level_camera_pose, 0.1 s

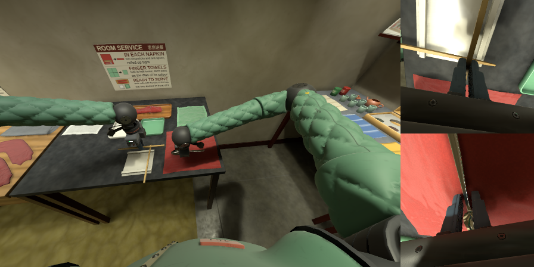R -80 612 451, -3 94 34, 11 34 -94, 15. L -295 538 423, 0 100 0, -12 0 99, 6. Base. Head -7 46. Camera 1431, 1 72 69, 100 -1 0
R480653363497594534511534406015 L426635356500600500488500599006 B500500500 E500500

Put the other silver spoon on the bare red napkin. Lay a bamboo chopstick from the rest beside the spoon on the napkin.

R480653363496594534511534407021 L426635356500600500488500599004
